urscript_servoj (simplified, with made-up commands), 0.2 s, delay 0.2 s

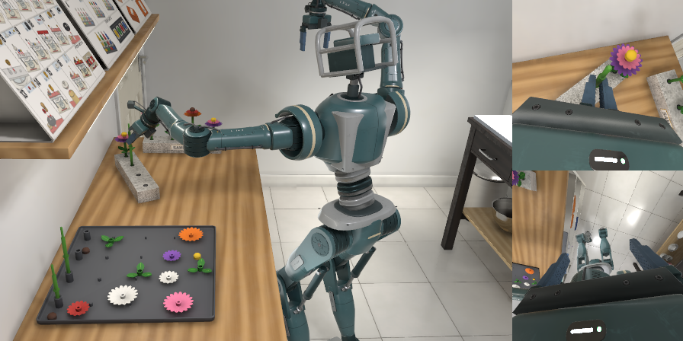R joints 160 15 -131 68 -26 108 -143, 395 -132 485, 0 0 -100, 0 -100 0, 110. L joints 83 72 -80 79 -122 63 46, 576 585 157, 55 37 -75, 56 -83 0, 9. Torso joints 389. Base. Camera -1088 1168 899, 73 -51 -45, -56 -83 4
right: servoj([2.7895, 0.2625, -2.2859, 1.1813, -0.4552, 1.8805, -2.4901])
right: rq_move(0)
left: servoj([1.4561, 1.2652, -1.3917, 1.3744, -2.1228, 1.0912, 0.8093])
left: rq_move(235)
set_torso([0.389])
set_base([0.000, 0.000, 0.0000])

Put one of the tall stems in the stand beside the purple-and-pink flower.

left: servoj([1.3960, 1.2641, -1.4086, 1.3726, -2.1477, 1.0239, 0.8530])
left: rq_move(255)
set_base([0.000, 0.000, 0.0002])
